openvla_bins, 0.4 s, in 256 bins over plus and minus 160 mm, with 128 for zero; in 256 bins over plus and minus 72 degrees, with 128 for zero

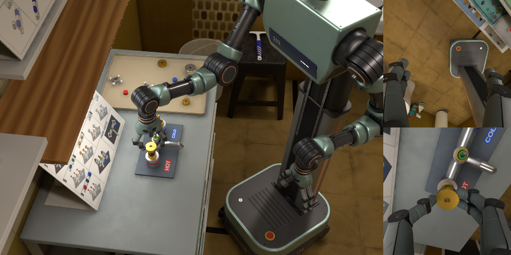R -146 65 1619, 1 65 76, 96 -22 18, 33, tips 0 -26 145, 12 23 146, -12 25 146. L 359 225 1576, 0 63 77, -48 -68 56, 126, tips 0 75 145, 12 -74 147, -12 -74 147. Base. Camera 2244, -1 -65 -76

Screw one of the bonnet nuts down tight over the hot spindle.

128 130 130 128 128 128 36 128 128 128 128 128 128 128 128 128 128 128 128 128 128 128 255 128 128 128 128 128 128 128 128 128 128 128 128
